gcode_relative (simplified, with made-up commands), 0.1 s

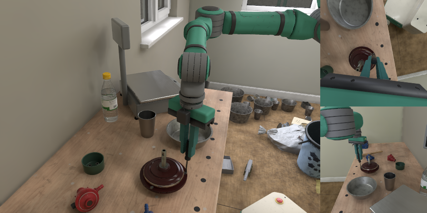R 25 633 132, 0 0 -100, -95 -33 0, 17. Camera -455 1011 637, 75 -43 -50, -50 -87 1

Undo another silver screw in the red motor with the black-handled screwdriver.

G91 G1 X-0.4 Y-0.5 Z0.1 A-0.1 B0.0 C-11.4 S8.2
